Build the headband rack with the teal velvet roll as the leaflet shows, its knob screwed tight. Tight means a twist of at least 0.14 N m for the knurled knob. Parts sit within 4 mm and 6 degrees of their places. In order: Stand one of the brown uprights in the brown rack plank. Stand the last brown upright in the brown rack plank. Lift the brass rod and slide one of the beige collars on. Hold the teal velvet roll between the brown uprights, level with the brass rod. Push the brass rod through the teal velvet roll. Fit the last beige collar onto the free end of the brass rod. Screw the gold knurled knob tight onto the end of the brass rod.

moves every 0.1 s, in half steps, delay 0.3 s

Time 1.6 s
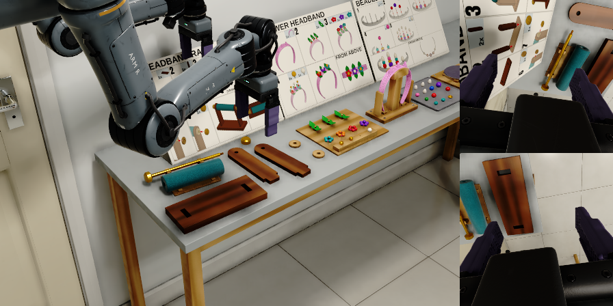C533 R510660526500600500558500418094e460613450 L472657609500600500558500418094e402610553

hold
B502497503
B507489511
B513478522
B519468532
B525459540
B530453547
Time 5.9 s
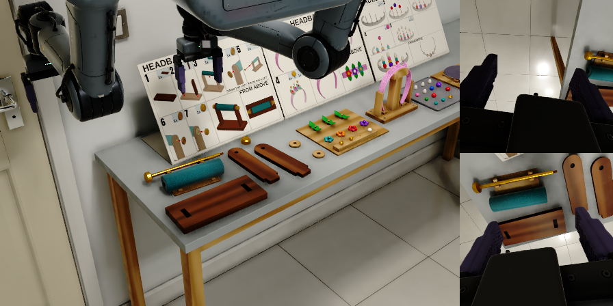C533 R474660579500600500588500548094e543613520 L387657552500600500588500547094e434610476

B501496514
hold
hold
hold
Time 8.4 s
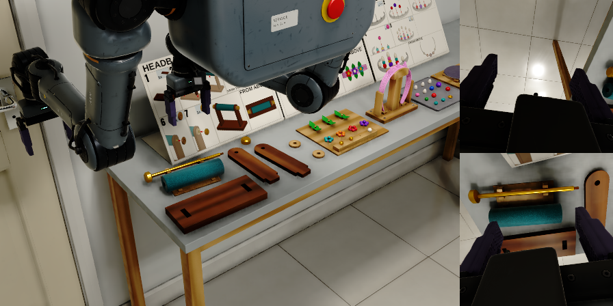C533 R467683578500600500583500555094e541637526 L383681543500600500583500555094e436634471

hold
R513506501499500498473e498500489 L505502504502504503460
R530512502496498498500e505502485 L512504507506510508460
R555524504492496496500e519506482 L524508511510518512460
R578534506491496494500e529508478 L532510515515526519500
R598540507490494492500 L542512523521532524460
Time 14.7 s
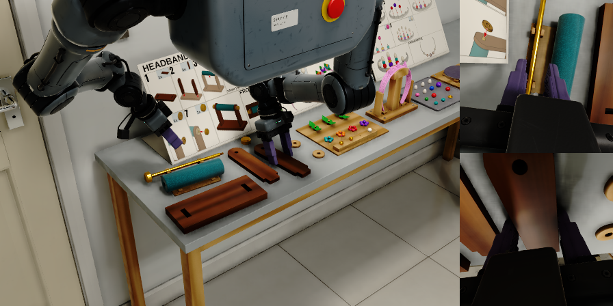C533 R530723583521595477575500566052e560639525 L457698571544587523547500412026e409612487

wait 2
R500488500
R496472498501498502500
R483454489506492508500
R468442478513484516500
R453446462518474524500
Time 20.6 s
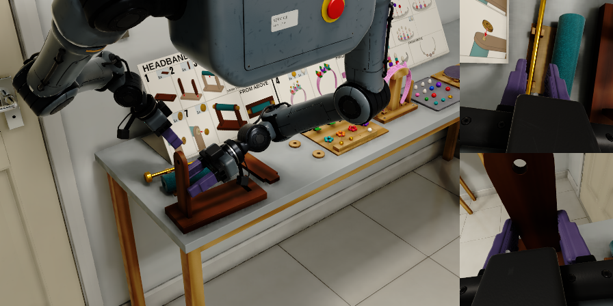C533 R465700522419530449447500585051e566639517 L457698571544587523547500412026e409612487

hold
hold
hold
hold
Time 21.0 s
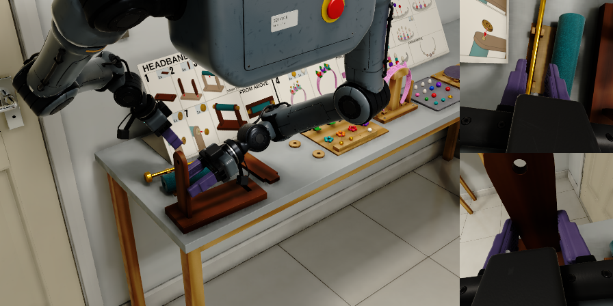C533 R465700522420531449447500585051e566639517 L457698571544587523547500412026e409612487

R500500500500500500517
hold
hold
hold
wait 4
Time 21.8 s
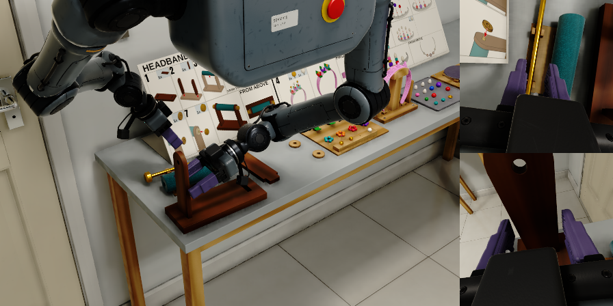C533 R465700522420531449447500585068e566639517 L457698571544587523547500412026e409612487

R511496505
R522492515502500499500
R540490531503504491500
R550490543505510482500e561490498
R547500550510518472500e564488489
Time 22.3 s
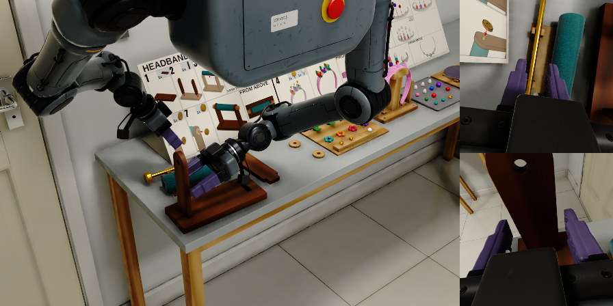C533 R466699523420531449447500585068e567639517 L457698571544587523547500412026e409612487

R537512552513524462500
R530516552513528458500
R528516553512530456500
R533516553509530456500
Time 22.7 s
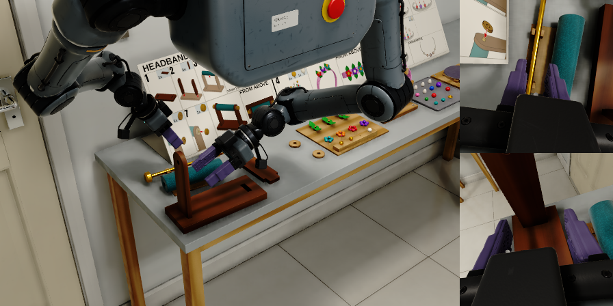C533 R476699533422547460456503590068e578637516 L457698571545586523547500411026e409612487

R534516552506532458500
R533514550504534459500
R532514548502534460500e485504488
R533512546500536460500
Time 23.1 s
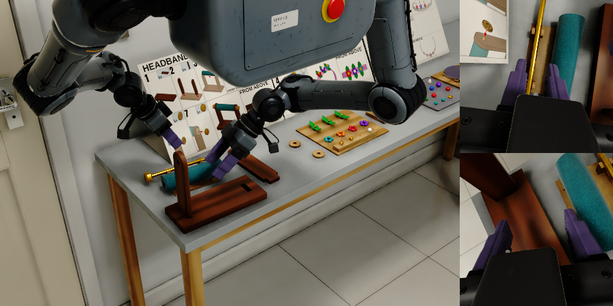C533 R483702545435574481479507597068e583636510 L457698571544587523547500412026e409612487

R533510546498538461500
R533510546495538463500
R531510544492538462500
R532510541490538463500
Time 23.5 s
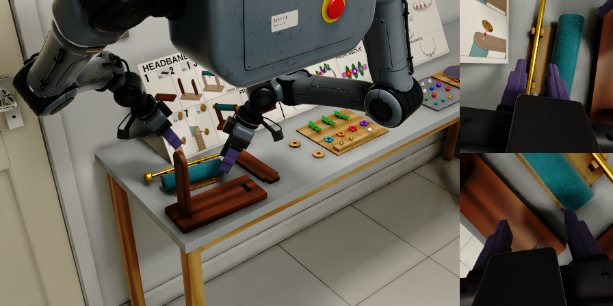C533 R490705555457590496508509599068e580637508 L457698571544587523547500412026e409612487

R531510540489538464500
R533508538487538466500
R530506538485538467500
R530506535482538466500
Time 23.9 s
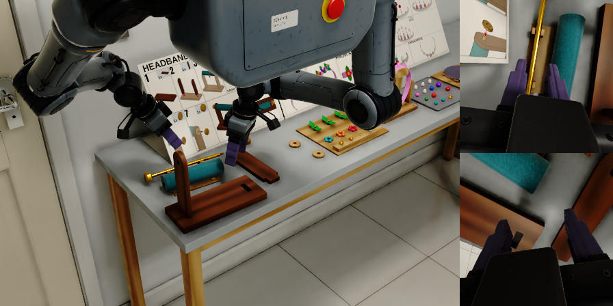C533 R497707565483599498539508592068e570639510 L457698571544587523547500412026e409612487

R529506533482538469500
R524504530484534472500
R521504524486528476500
R515502519489520483500
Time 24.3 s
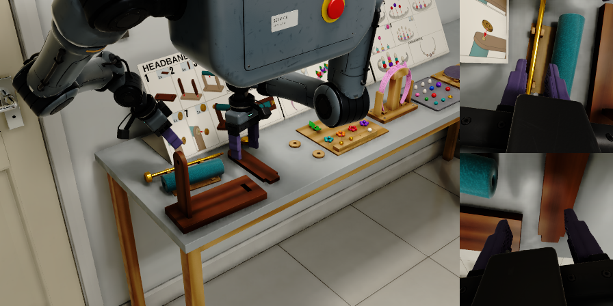C533 R505709573506599488566505575068e554640513 L457698571544587523547500412026e409612487

R509502511493512490500
hold
R500500500500502500500
R500500500
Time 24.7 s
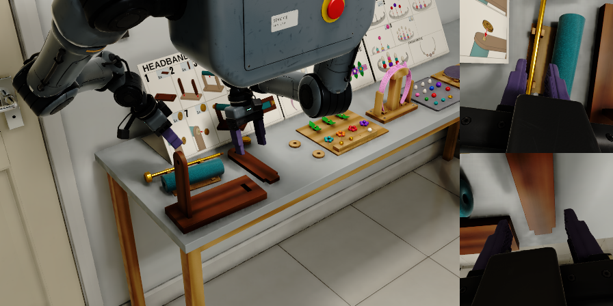C533 R509709578518595476579501561068e547639521 L457698571544587523547500412026e409612487

hold
R500502500
R500512500
R500524500
R501544502
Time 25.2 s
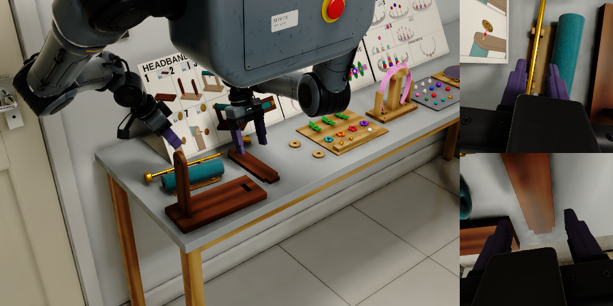C533 R509709578518595475580500559068e546638522 L457698571544587523547500412026e409612487

R500556500502500499500
R500548500
R500532500500500500460
R500518500498500501460
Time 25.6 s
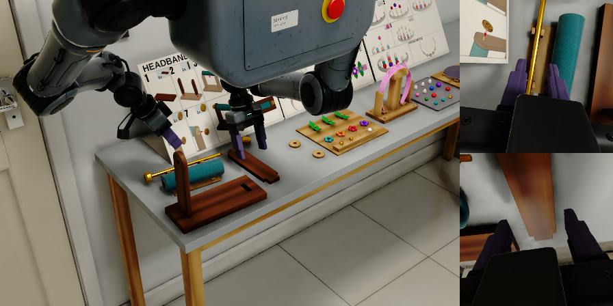C533 R509715578518595475580500560068e548638525 L457698571544587523547500412026e409612487

R501508502501500502460
hold
R500500500500500500500
R499498498500500500460
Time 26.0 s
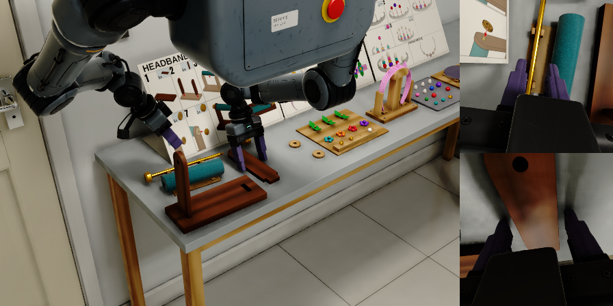C533 R509723578519595475580500560068e550638530 L457698571544587523547500412026e409612487

R499498498500500500490
R500500500500500500490
R499500503500500500490
hold
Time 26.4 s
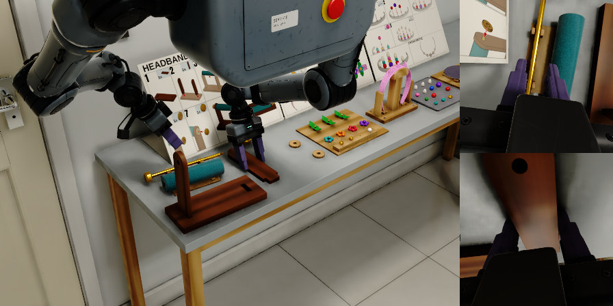C533 R509723578518595476580500560051e551638530 L457698571544587523547500412026e409612487

R500500500
hold
R500498500
R500486500
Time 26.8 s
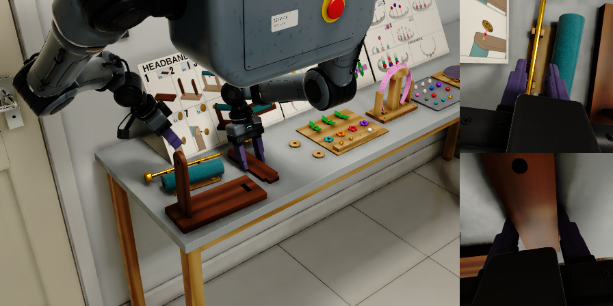C533 R509723578518595475580500560051e551638530 L457698571544587523547500412026e409612487

R499472498501498502500
R496456493508492509500
R495446489514484517500
R495450484522476526500
R492460481528470532500
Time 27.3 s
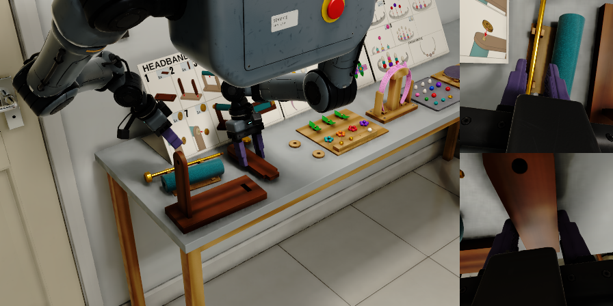C533 R509719578517596477579500561051e550638527 L457698571544587523547500412026e409612487

R490466478528468535500
R487466477526466536500
R487468477523464535500e600484484
R488468474519460536500
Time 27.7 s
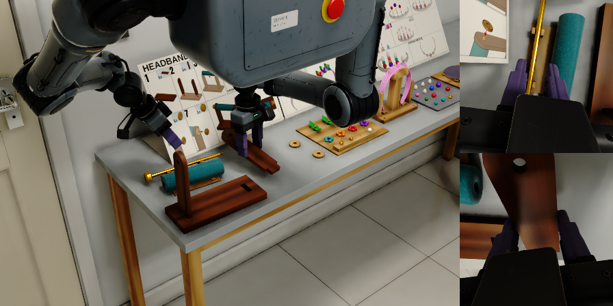C533 R507709574500600496566503575051e560640514 L457698571545587523547500411026e409612487

R487470473516458535500
R485472469514458536500
R488474467511458536500
R491476468507456536500
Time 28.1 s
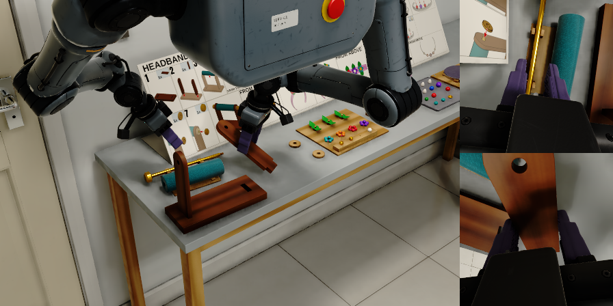C533 R504701569473596509541504591051e580637509 L457698571545586523547500411026e409612487

R490478466503456534500
R490480466500456533500
R490480463496456534500
R492480462492456534500
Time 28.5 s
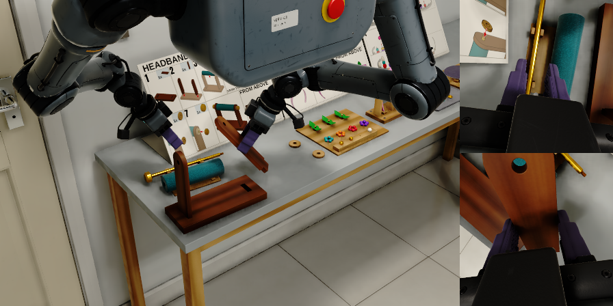C533 R502696562447585502509503600051e593632508 L457698571545587523547500412026e409612487

R494482461489456534500
R494486461486458533500e508492574
R495494463484462530500e510484587
R500504471485468524500e503484584
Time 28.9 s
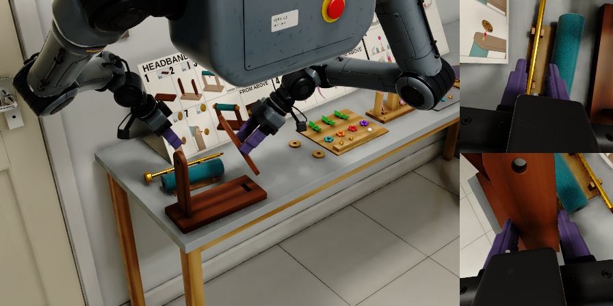C533 R500691553430568479475504597051e598630514 L457698571544587523547500412026e409612487

R501516483491480515500e496488560
R500524493e492496532
R499518498e495500511
Re498502504
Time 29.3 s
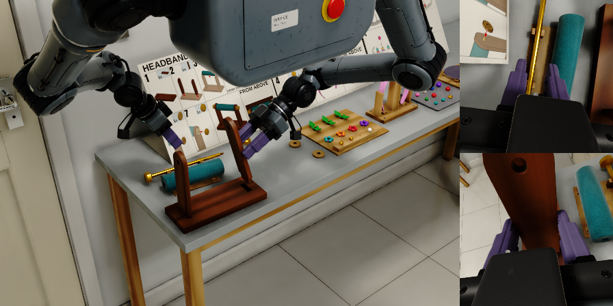C533 R499691546427550453449506586051e599628530 L457698571544587523547500412026e409612487

R501500502500500500500
hold
hold
R501504502
